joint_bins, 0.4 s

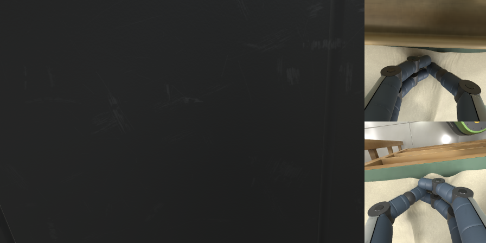R joints -35 18 75 -38 -84 -102, 536 19 16, -1 1 -100, -75 66 1, 0, tips 0 -7 141, 12 -1 143, -12 -3 145. L joints 3 32 52 31 -58 125, 703 204 17, -1 1 -100, 75 -66 -1, 0, tips 0 11 146, 12 0 147, -12 -1 147. Torso joints 667. Base. Camera -263 -30 635, 93 11 -35, 7 -99 -12

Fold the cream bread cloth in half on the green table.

128 128 131 128 126 127 98 128 96 135 128 159 134 128 164 136 128 126 134 127 125 131 141 128 158 127 128 99 127 128 98 127 128 128 128 128
